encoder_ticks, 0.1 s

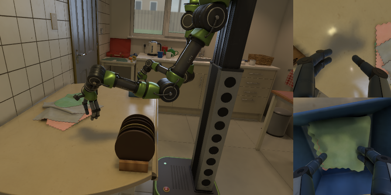R joints 37 -8 109 23 -69 143, 412 -421 825, -1 1 -100, -100 4 1, 76, tips 0 -47 146, 12 45 147, -12 46 147. L joints 14 19 89 32 -83 129, 618 299 903, 0 0 -100, 77 -64 0, 50, tips 0 34 145, 12 -33 147, -12 -33 147. Torso joints 656. Base. Camera 305 1119 1342, 3 -93 -36, -100 -6 6
2472,1958,3286,2312,1266,3676,76,0,-47,146,12,45,147,-12,46,147,2212,2267,3059,2411,1104,3514,50,0,34,145,12,-33,147,-12,-33,147,656,0,0,2048

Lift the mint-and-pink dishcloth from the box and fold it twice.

2475,1951,3270,2319,1297,3665,76,0,-47,146,12,46,147,-12,46,147,2212,2267,3058,2411,1104,3514,50,0,33,146,12,-33,147,-12,-34,147,656,0,0,2048
